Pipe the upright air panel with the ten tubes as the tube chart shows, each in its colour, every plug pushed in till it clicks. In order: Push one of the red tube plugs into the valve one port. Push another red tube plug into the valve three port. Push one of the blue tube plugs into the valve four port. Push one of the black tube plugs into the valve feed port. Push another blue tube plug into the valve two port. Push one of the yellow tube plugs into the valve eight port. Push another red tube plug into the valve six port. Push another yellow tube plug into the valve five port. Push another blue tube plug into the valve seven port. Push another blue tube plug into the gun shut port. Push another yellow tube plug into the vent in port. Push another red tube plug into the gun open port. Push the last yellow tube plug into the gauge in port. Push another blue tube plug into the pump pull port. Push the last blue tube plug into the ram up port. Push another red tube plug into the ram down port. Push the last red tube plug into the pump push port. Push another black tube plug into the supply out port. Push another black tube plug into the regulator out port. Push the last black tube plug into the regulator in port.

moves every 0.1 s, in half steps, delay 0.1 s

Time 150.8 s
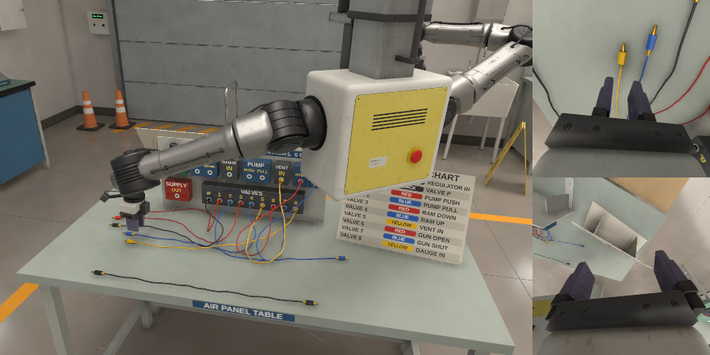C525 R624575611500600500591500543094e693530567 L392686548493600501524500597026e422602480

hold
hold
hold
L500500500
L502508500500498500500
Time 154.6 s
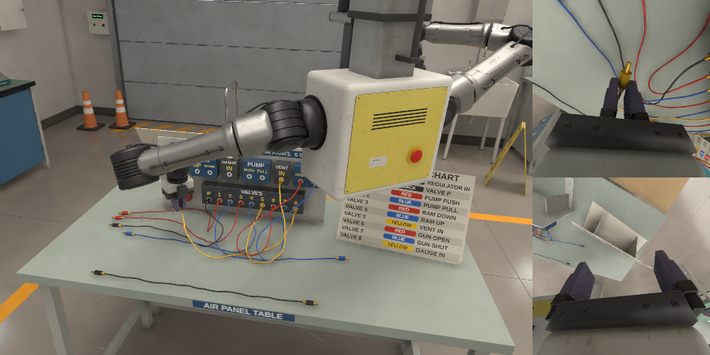C525 R624575611500600500591500543094e693530567 L430672562497600505584500555013e422600482

L569466524500536500500
L569464524500536500500
L570464524500536500500
L570464526500536500500
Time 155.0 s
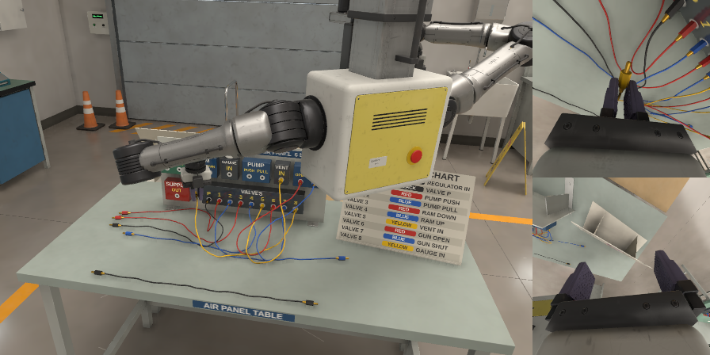C525 R624575611500600500591500543094e693530567 L445665566498600506595500530013e422599487

L570466528500536498500
L568470534500536498500
L564474537498536500500
L550484542498532500500e514500558
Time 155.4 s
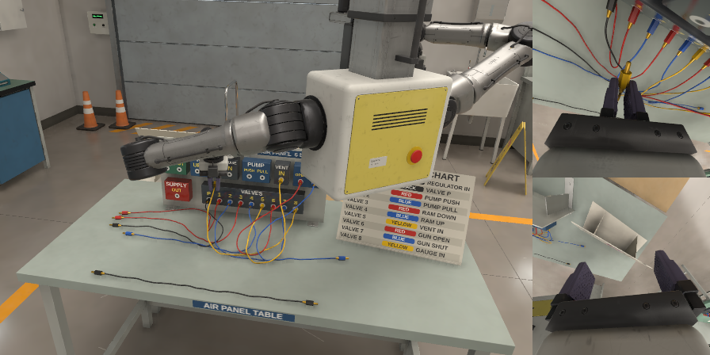C525 R624575611500600500591500543094e693530567 L460658573500600507600500503013e423600496

L535494545500526500500
L520500537500520500500
L510504527500512500500
L503504513502506500500
